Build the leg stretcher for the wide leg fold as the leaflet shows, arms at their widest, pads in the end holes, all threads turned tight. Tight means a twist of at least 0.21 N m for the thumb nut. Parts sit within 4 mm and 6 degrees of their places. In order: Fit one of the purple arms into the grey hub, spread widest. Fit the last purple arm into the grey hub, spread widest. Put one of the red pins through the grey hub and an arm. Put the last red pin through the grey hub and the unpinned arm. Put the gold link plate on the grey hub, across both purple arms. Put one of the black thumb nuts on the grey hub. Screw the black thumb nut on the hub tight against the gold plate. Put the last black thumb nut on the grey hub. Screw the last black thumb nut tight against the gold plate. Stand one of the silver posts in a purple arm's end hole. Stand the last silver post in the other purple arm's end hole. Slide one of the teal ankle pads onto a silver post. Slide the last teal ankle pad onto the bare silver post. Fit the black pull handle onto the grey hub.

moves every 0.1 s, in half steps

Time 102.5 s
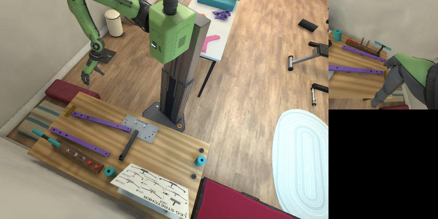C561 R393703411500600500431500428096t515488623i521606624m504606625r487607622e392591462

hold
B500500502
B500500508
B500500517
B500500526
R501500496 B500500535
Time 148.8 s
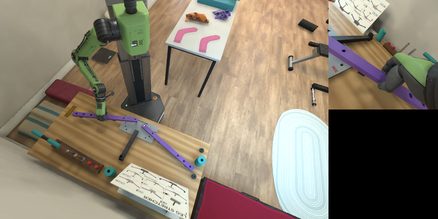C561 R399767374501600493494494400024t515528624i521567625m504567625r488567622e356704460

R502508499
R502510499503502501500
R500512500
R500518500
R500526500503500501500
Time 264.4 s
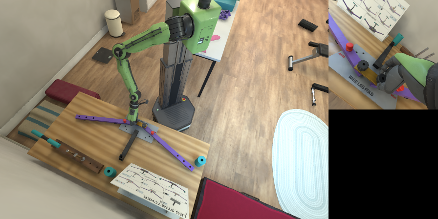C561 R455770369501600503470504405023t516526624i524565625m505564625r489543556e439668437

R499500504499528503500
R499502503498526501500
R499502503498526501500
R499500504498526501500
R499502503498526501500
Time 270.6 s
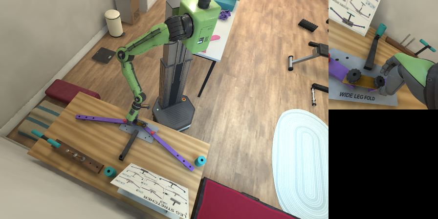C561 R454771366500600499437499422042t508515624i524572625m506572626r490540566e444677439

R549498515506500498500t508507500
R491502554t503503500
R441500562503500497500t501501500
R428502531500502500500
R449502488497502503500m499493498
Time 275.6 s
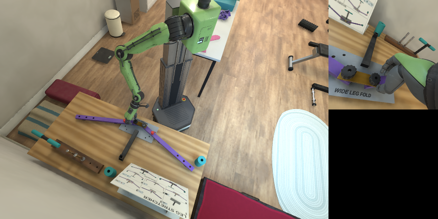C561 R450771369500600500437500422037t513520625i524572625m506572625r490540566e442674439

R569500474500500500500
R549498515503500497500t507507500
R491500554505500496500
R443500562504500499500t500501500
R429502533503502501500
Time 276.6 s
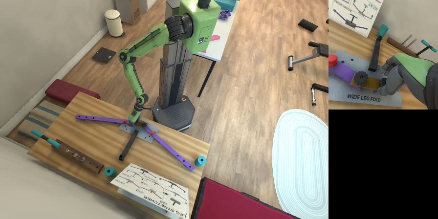C561 R458771365500600500437500423038t512519625i524572625m506572625r490540566e446680439

R495500553506500498500
R447500562506500498500t501501499
R445504536503502501500t500499500
R474504498499502503500m499492499
R507500477i498494500m500498500
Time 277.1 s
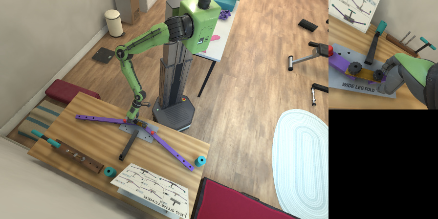C561 R453771372501600502437502422037t516522624i524574625m506573625r490540566e442674440

R516498480498500501500i500499500
R511500488500492500500m500501500
R504500494502484499500
R498500501502478499500
R498500501502476499500
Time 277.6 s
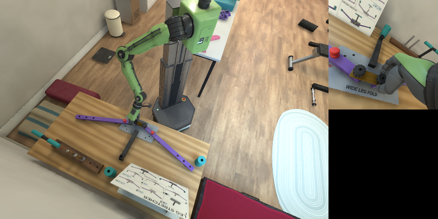C561 R455771369500600502443502418036t515521624i524572625m506572625r490540566e442674439

R500500500502474499500
R502500499502474499500
R502498499502474499500
R500498500501474497500
R500500500501474497500
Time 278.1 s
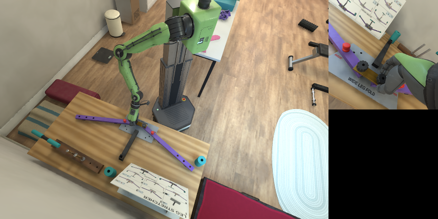C561 R455771369501600504466504406036t515521624i524572625m506572625r490540566e440670438

R500500500500474500500
R500500500500474500500
R500500500500474500500
R500500500500474500500
R500500500497474499500
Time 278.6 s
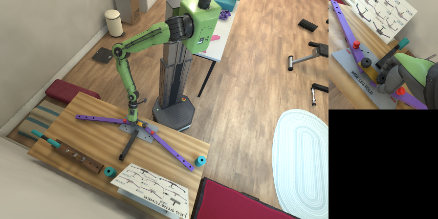C561 R455771369500600504489504401036t515521624i524572625m506572625r490540566e438667436

R500500500497476499500
R501500502497476499500
R501498502498474501500
R501498502496474499500
R500500500496474499500
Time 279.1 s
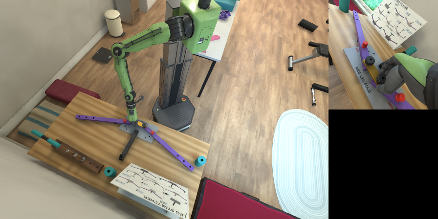C561 R455771369500600502512502401036t515521624i524572625m506572625r490540566e438665436

R501500502494476500500
R501500502494478502500
R501498502496484501500
R500498500498490501500
hold
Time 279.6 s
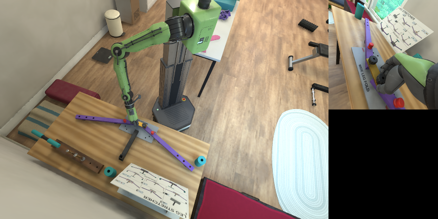C561 R455771369500600498528498404036t515521624i524572625m506572625r490540566e438665436

R500500500
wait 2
Rt500505500i500495500m500495500
hold
Ri500495500m500495500
Rt500504500i500499500m500495500
Rt500506499i499496499m500497499
Rt501519494i499490497m500492496r500500498
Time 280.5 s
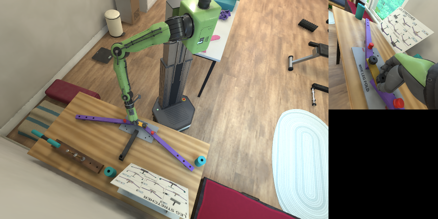C561 R455771369500600498529498404027t515525625i524568625m506567625r490540566e438665435

Rt502525492i498487496m499489495r500500497
hold
R502500499502506499500i498487496m499488496r500500497
R499500498504520499500r500500497
R499500498506534500500
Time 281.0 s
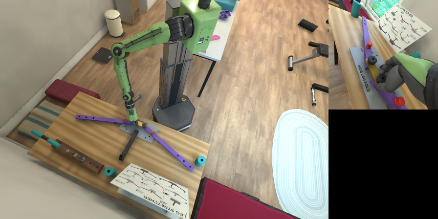C561 R455771369500600500521500402025t513527624i524567625m506567625r490540561e438665436

R499500498506546500500t505527490i498486496m500487495r500500497
R499500496506554500500t507531488i498485496m500485494
R497500499504558501500t509534486i498485495m499483493r500501497
R497500499503560501500t510535486
R496500499499560503500t512534486r500501498
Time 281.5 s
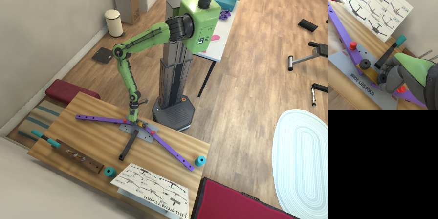C561 R455771369501600503473504404023t509527624i525563624m505566625r490541557e439668437

R496500501499556503500t513535486r500501499
R496500501497552503500
R496500501497544503500t515535486i496487496r500501499
R496500501498534501500
R497500503498524501500t518535485r500501499
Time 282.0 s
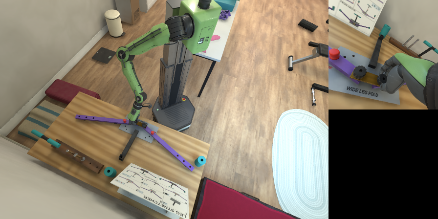C561 R455771368501600501440501420022t507527623i525563624m505566625r490543556e443675439

hold
Rt520535485i496487495
hold
hold
Rt511519495i498493498m500491497
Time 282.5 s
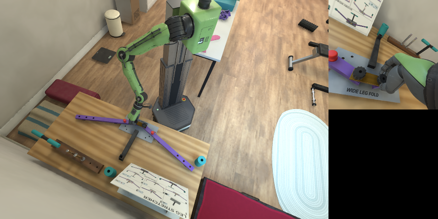C561 R455771368501600501438501422023t508527624i524563625m505566625r490543555e443676440

Rt499500500i501500500m500499500
Rt499499500i500501500m500501500
Rt499498500i500503500m500503500
Rt500497500i500504500m500504500
R499500503t502492500i500508500m500508500r500499503
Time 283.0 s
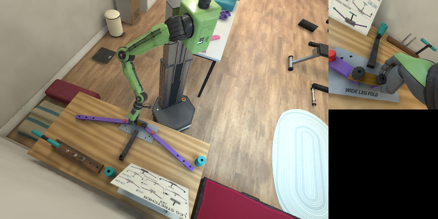C561 R455771369501600501437501422031t507524624i525568625m505570625r490543555e443676440

Rt505491500i500511500m500507500r500499505
Rt506494500i499508500m501505500r500499505
Rt505498500i498503500r500499505
Rr500499505
R500494500500496500500t502501500r500499504
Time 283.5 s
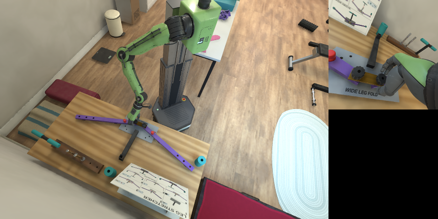C561 R455771369501600501437501422045t514516624i524576625m506576625r490541564e443676440

R500484500500490500500r500499503
R500474500500486500500
R502470499500488500500
R500472500500490500500
R500476500
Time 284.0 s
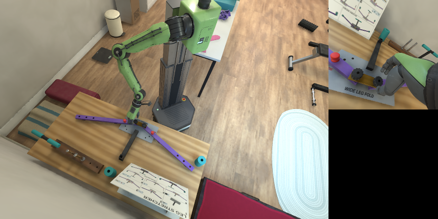C561 R454765369500600501445501416044t515517624i523576625m506577625r490540566e438667436

R503484501500496500500
hold
R500498500
hold
R500500500
Rt500499501i500502501m500499500
Rt500493502i498509502m499489495
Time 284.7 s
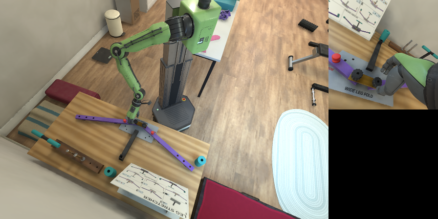C561 R455763369500600501446501416045t515516624i523577626m506576625r490540566e437664434

Rt500483502i495517502m499475479
Rt500476499i493524498m500469460
Rt501478497i494520497m500481461
Ri498512497m500492475
Ri498505498m501498490
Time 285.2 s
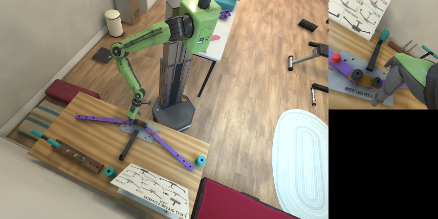C561 R455763369500600501446501416070t515490624i516605624m506544581r490540566e437664434

Ri499501500m501499494
Rm501500495
hold
hold
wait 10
R520492485499492503500t500509502i500491502
